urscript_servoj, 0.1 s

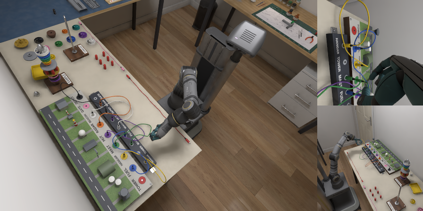R joints -17 13 27 64 -50 80 10, 490 172 150, 18 -58 -80, 95 31 -1, 10, tips 15 24 90, 14 55 92, 5 36 62. Torso joints 231. Base. Camera 805 411 987, -43 -33 -84, -75 65 13
servoj([-0.3050, 0.2262, 0.4718, 1.1247, -0.8763, 1.3880, 0.1712])
rq_move(224)
set_thumb([0.015, 0.024, 0.090])
set_index([0.014, 0.055, 0.092])
set_middle([0.005, 0.036, 0.062])
set_torso([0.231])
set_base([0.000, 0.000, 0.0000])

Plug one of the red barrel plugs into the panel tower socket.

servoj([-0.2513, 0.1246, 0.4773, 1.1956, -0.6870, 1.3594, 0.2689])
set_middle([0.005, 0.036, 0.063])
